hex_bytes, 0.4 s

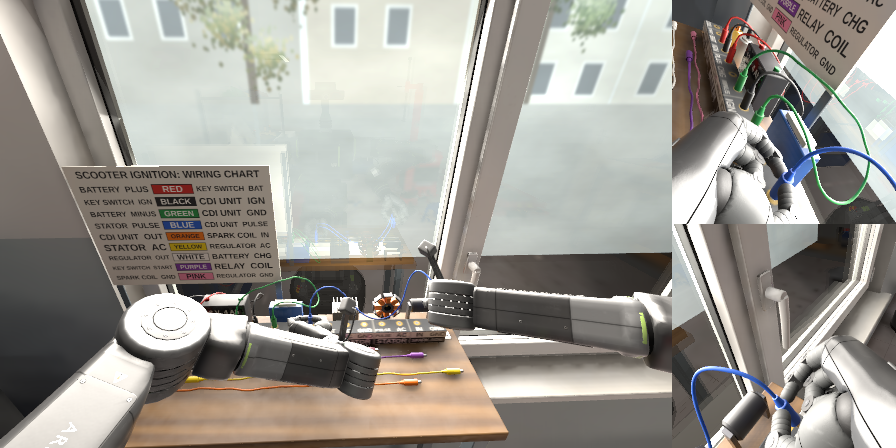R 233 434 490, -22 77 60, 94 0 35, 1, tips 18 34 106, 18 57 108, 6 45 65, -10 42 57, -22 41 52. L -63 492 494, 2 43 90, 100 1 -3, 1, tips 19 -35 106, 19 -57 108, 7 -45 63, -10 -42 57, -22 -41 52. Base. Camera 549, 0 43 90, 100 0 0

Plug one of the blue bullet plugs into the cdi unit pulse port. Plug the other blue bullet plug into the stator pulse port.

800800800800800800FFF8008008008008008008008008008008008008008008007C780A819800800800FFF800800800800800800800800800800800800800800800800800800
